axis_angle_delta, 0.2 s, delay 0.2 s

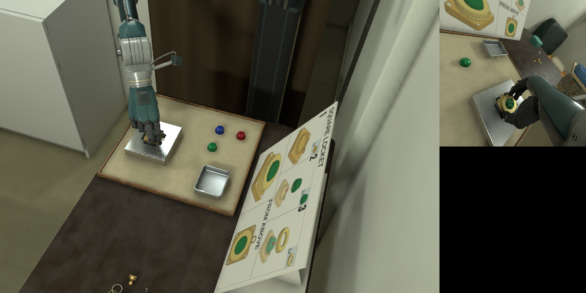R 546 -127 58, 0 -1 -100, 77 64 0, 35, tips 15 22 124, 24 73 126, 6 71 125, -10 43 56, -22 42 51. Base. Camera 1158 337 901, -59 -25 -77, -44 90 4

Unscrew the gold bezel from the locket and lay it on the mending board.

position: 0.0 0.0 -0.1; rotation: -0.05 0.07 1.00 4.5; gripper: 2.0; thumb: 0.1 1.3 -0.3; index: -0.1 -1.0 -0.1; middle: 0.0 -0.6 -0.2; ring: 0.0 0.0 0.0; little: 0.0 0.0 0.0
base: 0.0 0.0 0.0
